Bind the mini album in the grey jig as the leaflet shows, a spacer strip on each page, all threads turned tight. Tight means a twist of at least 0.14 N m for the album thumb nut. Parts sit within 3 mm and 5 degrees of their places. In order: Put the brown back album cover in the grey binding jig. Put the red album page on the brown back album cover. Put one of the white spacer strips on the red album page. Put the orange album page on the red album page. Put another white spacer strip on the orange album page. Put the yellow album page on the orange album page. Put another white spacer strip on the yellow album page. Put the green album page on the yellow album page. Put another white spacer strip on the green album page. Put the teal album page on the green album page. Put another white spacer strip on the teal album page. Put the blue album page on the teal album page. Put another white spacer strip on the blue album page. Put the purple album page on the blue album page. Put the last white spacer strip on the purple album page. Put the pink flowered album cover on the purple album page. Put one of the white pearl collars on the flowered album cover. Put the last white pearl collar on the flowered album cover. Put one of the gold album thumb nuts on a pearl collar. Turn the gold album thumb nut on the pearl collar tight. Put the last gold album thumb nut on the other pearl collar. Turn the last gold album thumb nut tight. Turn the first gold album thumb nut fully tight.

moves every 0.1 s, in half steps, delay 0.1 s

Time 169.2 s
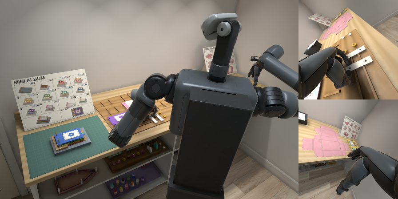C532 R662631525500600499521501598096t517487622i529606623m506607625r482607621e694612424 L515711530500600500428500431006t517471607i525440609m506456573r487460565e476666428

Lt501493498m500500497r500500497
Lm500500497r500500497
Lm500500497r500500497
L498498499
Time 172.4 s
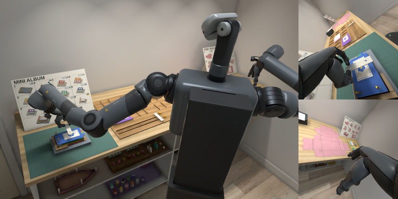C532 R661631525500600499521501598096t517487622i529606623m506607625r482607621e694612424 L397692468501600501427501432006t517470608i525440609m506455564r486458557e453637410

L454500476
L469500485499502502500
L484500492
hold
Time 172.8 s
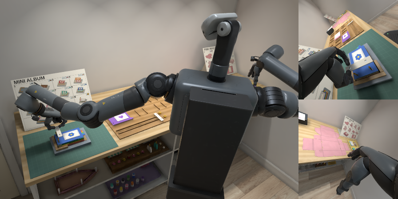C532 R661631525500600499521501598096t517487622i529606623m506607625r482607621e694612424 L388692463501600500426501432006t517470608i525440609m506455564r486458557e448632418

hold
hold
L497504498
L495510497
L492518497
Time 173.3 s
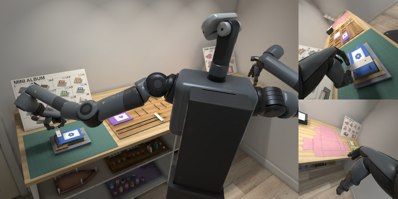C532 R662631525500600499521501598096t517487622i529606623m506607625r482607621e694612424 L388692463500600500426500432006t517470608i525440609m506455564r486458557e448631419

L490522496
L495516497
L498508499
L500504500
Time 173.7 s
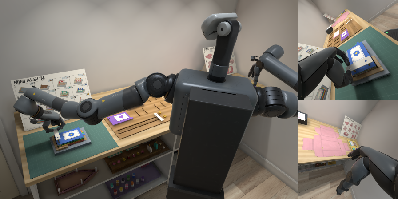C532 R661631526500600499521501598096t517487622i529606623m506607625r482607621e694612424 L386696462500600500426500432006t517470608i525440609m506455564r486458557e447631423

L501504503
L501504503
L500502500
hold
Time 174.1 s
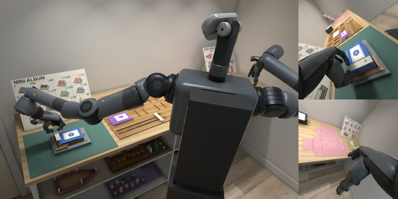C532 R662631525500600499521501598096t517487622i529606623m506607625r482607621e694612424 L386697463500600500426500432006t517470608i525440609m506455564r486458557e447632424

L499502497
L501502498
hold
L500504500
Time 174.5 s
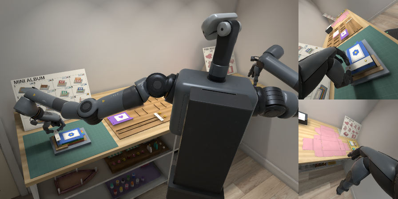C532 R662631525500600499521501598096t517487622i529606623m506607625r482607621e694612424 L386697462500600500426500432006t517470608i525440609m506455564r486458557e447632423

L500508500
hold
hold
L500500500
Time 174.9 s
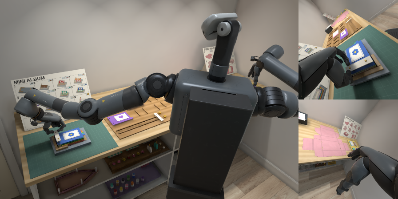C532 R661631525500600499521501598096t517487622i529606623m506607625r482607621e694612424 L386698462500600500426500432006t517470608i525440609m506455564r486458557e447632424

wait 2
L500506500
L500514500
L500520500
L499520502
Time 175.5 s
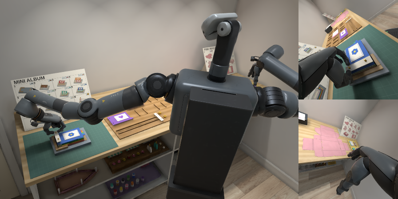C532 R662631525500600499521501598096t517487622i529606623m506607625r482607621e694612424 L386700462500600499426500432006t517470608i525440609m506455564r486458557e447632425

L500516500
L500510500t501495498i500505499
Lt500498499i500502499
Lt500501500i500499500
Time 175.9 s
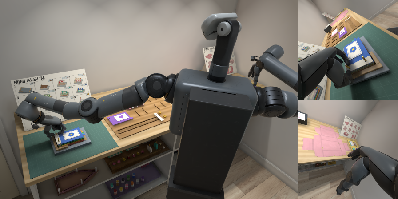C532 R661631526500600499521501598096t517487622i529606623m506607625r482607621e694612424 L386703462500600500426500432006t517470608i525440609m506455564r486458557e447633427

Lt500502500i500498499
Lt500503500i500497500
Lt500504500i501494500m500501504r500501503
Lt500502500m500500506r500502506
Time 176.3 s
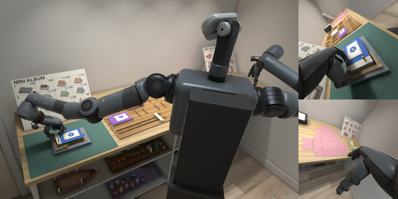C532 R662631525500600499521501598096t517487622i529606623m506607625r482607621e694612424 L386703462500600500426500432009t517472608i525439609m506455564r486458557e447633427

Lm500500506r500502507
Li500499500m500500506r500501506
Lm500500505
Lm500500504r500500502
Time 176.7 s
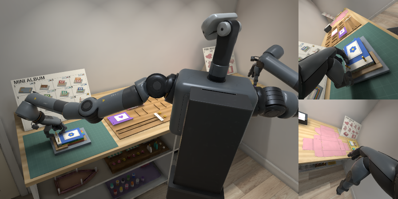C532 R662631525500600499521501598096t517487622i529606623m506607625r482607621e694612424 L386703462500600500426500432013t517474608i526434609m506456571r487460564e447633427

Lm500500502
Lr500500501
L500498500
L500488500
L502474501
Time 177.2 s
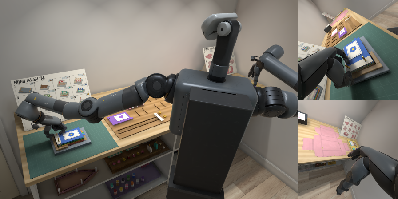C532 R662631525500600499521501598096t517487622i529606623m506607625r482607621e694612424 L386703462500600500426500432013t517474608i526434609m506456574r487460567e447633427

L508458503
L515450507t500503500i500497500
L535462519500498500500t500508501i501492500
L554480534500494500500t500511502i501487503e524520442
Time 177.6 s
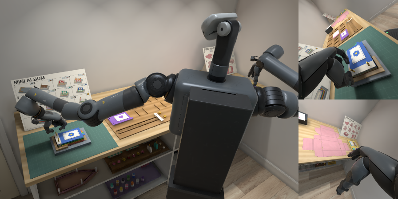C532 R661631525500600499521501598096t517487622i529606623m506607625r482607621e694612424 L387695463500600500426500432013t517474608i526433609m506456574r487460567e448633421

L564496540500480500500t500514507i501486507
L565506543500468500500
L566510546501464498500
L566510546501462498500t500502501
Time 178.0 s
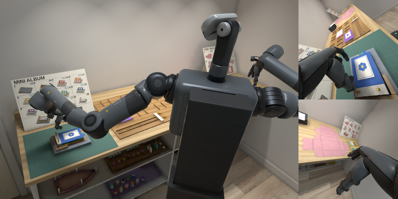C532 R661631526500600499521501598096t517487622i529606623m506607625r482607621e694612424 L400693472499600499437499423036t517489614i527417615m506456574r487460567e455639408

L566512546500462500500
L566512546500462500500
L566512546501464498500
L566512546501464498500
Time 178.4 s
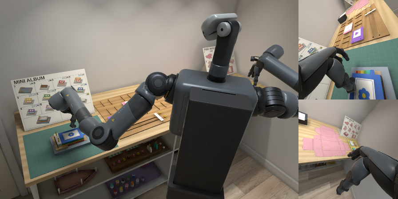C532 R662631525500600499521501598096t517487622i529606623m506607625r482607621e694612424 L415696483500600499461499408038t517491615i527417616m506456574r487460567e465646400

L566512546502462501500
L566512546502462501500
L563512546500462500500
L563512546500462500500
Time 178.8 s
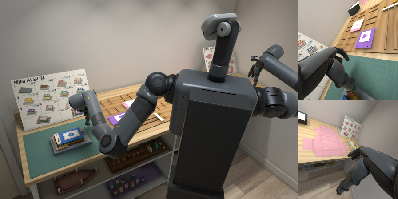C532 R662631525500600499521501598096t517487622i529606623m506607625r482607621e694612424 L429698493500600500488500401038t517491615i527417616m506456574r487460567e474652397

L565512547500462500500
L564512545500462500500e557548526
L564512545500462500500e555544529
L563512546500462500500e535528524
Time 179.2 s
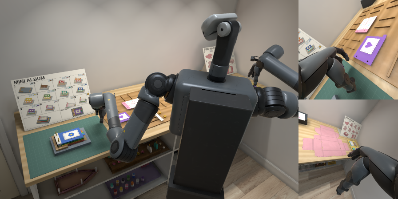C532 R661631525500600499521501598096t517487622i529606623m506607625r482607621e694612424 L443700504500600500516499401038t517491615i527417616m506456574r487460567e485661400

L561512545500462500500e518518521
L561512545500462500500e510516525
L555510541499462502500e504516528
L545510533501462503500e501514529
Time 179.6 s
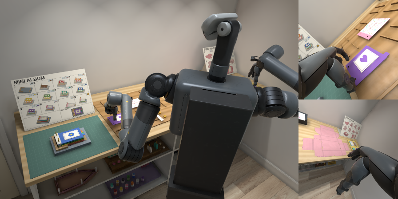C532 R662631525500600499521501598096t517487622i529606623m506607625r482607621e694612424 L458702514501600500543499410038t517491615i527417616m506456574r487460567e490666406

L534508526502462501500e504514528
L524504518500466500500e497510527
L512502507500480500500e495504516
Le497500505
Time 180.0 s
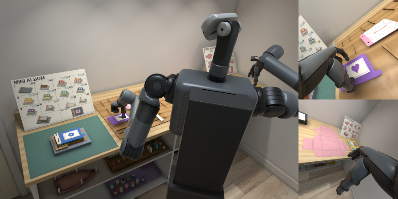C532 R662631525500600499521501598096t517487622i529606623m506607625r482607621e694612424 L466704520500600500566500425038t517491615i527417616m506456574r487460567e490669412

hold
L500500500500500500500
hold
L500500500
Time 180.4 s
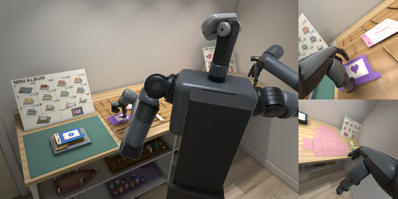C532 R662631525500600499521501598096t517487622i529606623m506607625r482607621e694612424 L466704520500600500568500427038t517491615i527417616m506456574r487460567e490669413

hold
L498508499500502500500
L499518497500504500500
L499528497
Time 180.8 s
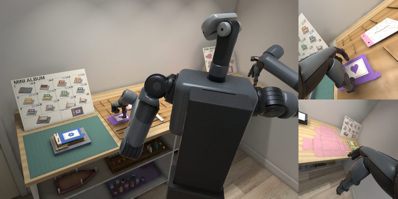C532 R662631525500600499521501598096t517487622i529606623m506607625r482607621e694612424 L466705520500600500568500426038t517491615i527417616m506456574r487460567e490669412

L500532500500502500500
L500524500
L501518498
Lt500494494i500505493
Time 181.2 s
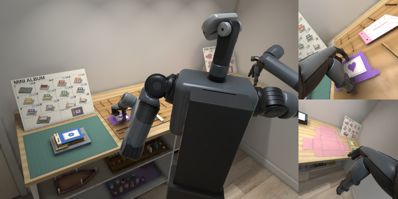C532 R662631525500600499521501598096t517487622i529606623m506607625r482607621e694612424 L466709520499600501567501426038t517491614i527416616m506456574r487460567e491669412

hold
L497514501498500499500t500494495i499506495
Lt500495498i500500501
Lt500499500i500502500
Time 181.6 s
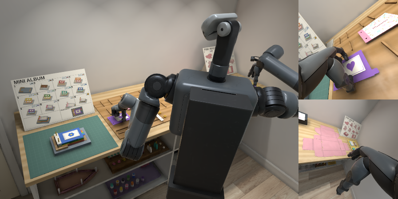C532 R661631526500600499521501598096t517487622i529606623m506607625r482607621e694612424 L466711520500600500567500425031t517486608i527421609m506456574r487460567e491669411

Lt501497500i500505499m500500499r500500499
Lt501497500i500506499m500500497r500500497
hold
Lm500500497r500500497
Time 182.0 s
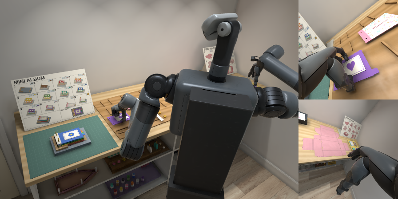C532 R662631525500600499521501598096t517487622i529606623m506607625r482607621e694612424 L466711520500600500567500425030t517485608i527421609m506456573r487460565e491669411

Lt501496500m500500497r500500497
Lm500500497
L498498499
L495488497r500499499
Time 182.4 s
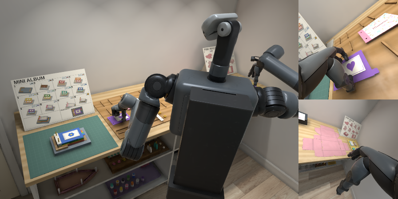C532 R662631525500600499521501598096t517487622i529606623m506607625r482607621e694612424 L466710520500600500567500425030t517485609i527421609m506456569r487460562e491669411

L487470490
L477454481500502500500t501495499i500506498m500500498r500499498
L461442468e474478474
L445434456t501493499i500507498m500500497r500499498e469470467
